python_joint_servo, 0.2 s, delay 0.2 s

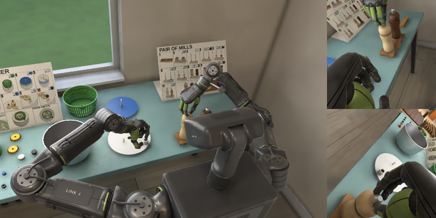R joints 71 33 -45 78 98 -98 -53, 512 -155 186, -1 0 -100, -10 99 0, 9, tips 15 36 124, 24 61 125, 6 59 125, -10 40 63, -21 40 58. L joints 99 62 -87 124 107 -55 24, 371 104 218, -28 -28 -92, -71 70 0, 14, tips 18 -26 107, 17 -68 108, 6 -44 74, -10 -40 66, -22 -39 59. Torso joints 369. Base. Camera -336 341 1079, 68 -29 -67, -34 -94 6
right.servo_j([1.240, 0.576, -0.788, 1.354, 1.704, -1.718, -0.929])
right.gripper.move(0.009)
right.move_thumb(0.015, 0.036, 0.124)
right.move_index(0.024, 0.061, 0.125)
right.move_middle(0.006, 0.059, 0.125)
right.move_ring(-0.010, 0.040, 0.063)
right.move_little(-0.021, 0.040, 0.058)
left.servo_j([1.736, 1.078, -1.524, 2.157, 1.876, -0.955, 0.417])
left.gripper.move(0.014)
left.move_thumb(0.018, -0.026, 0.107)
left.move_index(0.017, -0.068, 0.108)
left.move_middle(0.006, -0.044, 0.074)
left.move_ring(-0.010, -0.040, 0.066)
left.move_little(-0.022, -0.039, 0.059)
torso.move(0.369)
base.move(0.000, 0.000, 0.000)

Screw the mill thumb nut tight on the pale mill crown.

right.servo_j([1.148, 0.716, -0.778, 1.684, 1.447, -1.468, -0.252])
right.gripper.move(0.000)
right.move_thumb(0.017, 0.052, 0.118)
right.move_index(0.022, 0.051, 0.122)
right.move_middle(0.006, 0.052, 0.121)
right.move_ring(-0.010, 0.041, 0.059)
right.move_little(-0.021, 0.040, 0.055)
left.servo_j([1.735, 1.076, -1.525, 2.154, 1.877, -0.955, 0.415])
left.move_little(-0.021, -0.039, 0.059)
